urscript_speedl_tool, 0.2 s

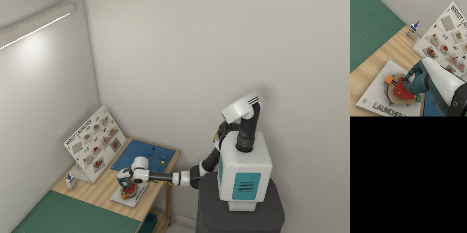R -272 1398 1229, 0 100 0, -93 0 36, 2, tips 15 34 124, 16 58 125, 7 45 63, -10 43 56, -22 41 51. Base. Camera 1450, 0 59 80, 100 -1 0

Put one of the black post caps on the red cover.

speedl(in_tool([0.002, -0.001, 0.004, 0.00, 0.00, 0.00]), a=5)
rq_move(255)
set_thumb([0.000, 0.000, 0.000])
set_index([0.000, 0.000, 0.000])
set_middle([0.000, 0.000, 0.000])
set_ring([0.000, 0.000, 0.000])
set_little([0.000, 0.000, 0.000])
set_base([0.000, 0.000, 0.00])
